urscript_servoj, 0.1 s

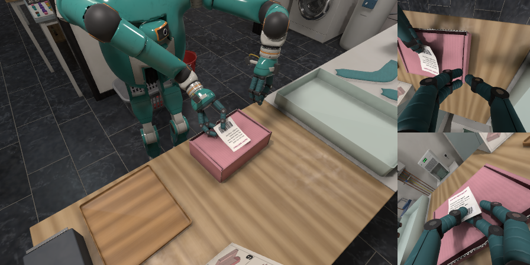R joints 117 14 -119 96 23 -64 -99, 559 114 905, 85 26 -45, -5 -82 -57, 5, tips 0 -1 144, 12 37 147, -12 4 142. L joints 68 63 -37 95 79 -91 -31, 546 262 964, 20 -16 -97, -28 94 -21, 3, tips 0 11 145, 12 -10 147, -12 -10 147. Torso joints 464. Base. Camera 1019 -164 1480, -61 25 -75, 40 92 -2
servoj([2.0338, 0.2482, -2.0823, 1.6792, 0.3998, -1.1228, -1.7197]) # right
rq_move(245) # right
set_thumb([0.000, -0.001, 0.144]) # right
set_index([0.012, 0.037, 0.147]) # right
set_middle([-0.012, 0.004, 0.142]) # right
servoj([1.1783, 1.0930, -0.6393, 1.6608, 1.3839, -1.5968, -0.5396]) # left
rq_move(249) # left
set_thumb([0.000, 0.011, 0.145]) # left
set_index([0.012, -0.010, 0.147]) # left
set_middle([-0.012, -0.010, 0.147]) # left
set_torso([0.464])
set_base([0.000, 0.000, 0.0000])

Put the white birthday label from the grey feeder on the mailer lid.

servoj([2.0299, 0.2470, -2.0847, 1.6795, 0.3958, -1.1251, -1.7174]) # right
rq_move(255) # right
set_thumb([0.000, 0.003, 0.142]) # right
set_middle([-0.012, -0.002, 0.139]) # right
rq_move(248) # left
set_thumb([0.000, 0.011, 0.146]) # left
set_middle([-0.012, -0.009, 0.147]) # left
set_base([0.000, 0.000, 0.0003])
